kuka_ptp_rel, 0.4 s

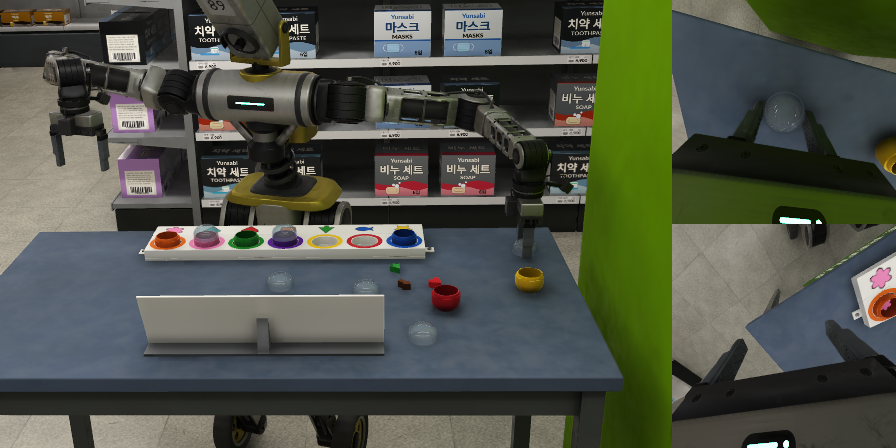R joints 143 77 -126 122 -73 98 -135, 331 -330 172, 0 0 -100, 4 100 0, 110. L joints 105 116 -106 85 84 -87 -103, 181 658 13, 0 0 -100, 96 28 0, 53. Torso joints 372. Base. Camera 1926 822 779, -88 -30 -38, -31 95 -2

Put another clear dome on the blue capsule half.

R: PTP_REL {A1 -0.01, A2 0.05, A3 -0.02, A4 0.00, A5 -0.04, A6 -0.01, A7 -0.04}
L: PTP_REL {A1 -0.83, A2 0.28, A3 3.85, A4 1.05, A5 0.01, A6 -3.16, A7 0.36}
L: GRIP(49.7)
